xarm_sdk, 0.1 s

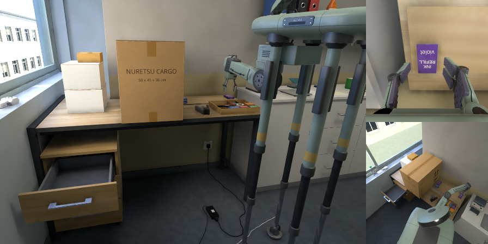R 838 -332 829, 0 0 -100, 30 95 0, 76. Base. Camera -552 1018 1194, 79 -51 -33, -53 -85 2
arm.set_servo_cartesian([837.8, -332.2, 828.9, -180.0, -0.2, 162.3])
arm.set_gripper_position(536)
base.move(0.0, 0.0, 0.0)

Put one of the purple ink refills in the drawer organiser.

arm.set_servo_cartesian([837.8, -332.2, 816.9, -180.0, 0.0, 162.3])
